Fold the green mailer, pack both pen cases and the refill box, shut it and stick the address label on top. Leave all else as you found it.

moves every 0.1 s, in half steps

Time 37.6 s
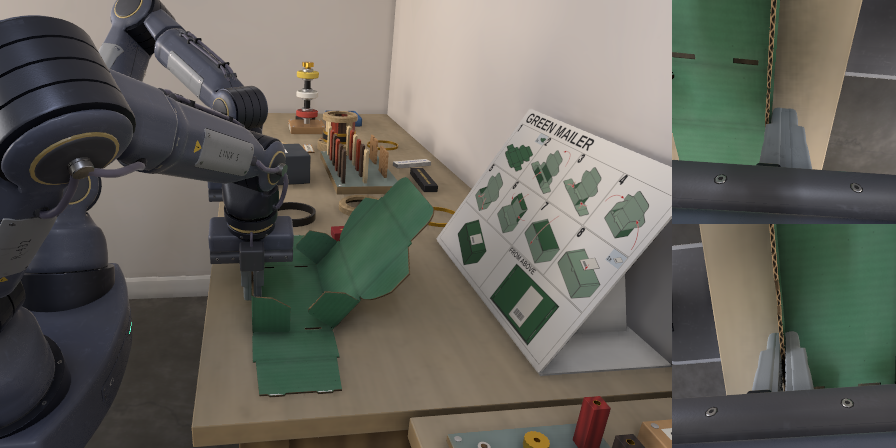C523 R478603430496597525599500516003e457518346 L470601472500600500401500484000e417514523

L545498494
R498510499500498500500 L542498484
L535498477
L529498469e543520490
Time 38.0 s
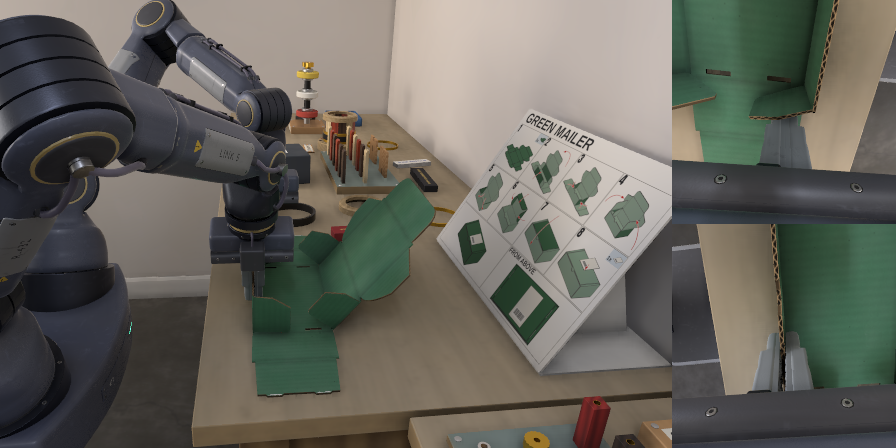C523 R479603430496597525599500515003e457518346 L479601470500600500401500484000e426518522

L522500461
L510500457
L497498458
L487498465
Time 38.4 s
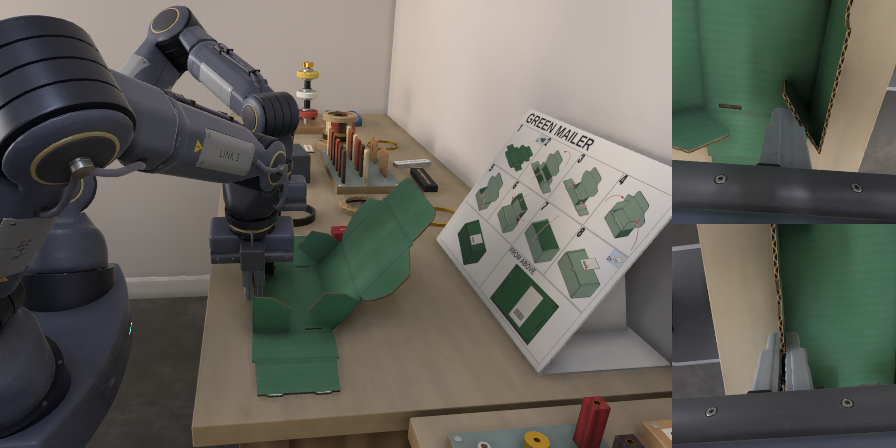C523 R479603430496597525599500515003e457518346 L481601461500600500401500484000e433520518

L479500474
L481500483
L489496491500500500540
L498484496499500502540
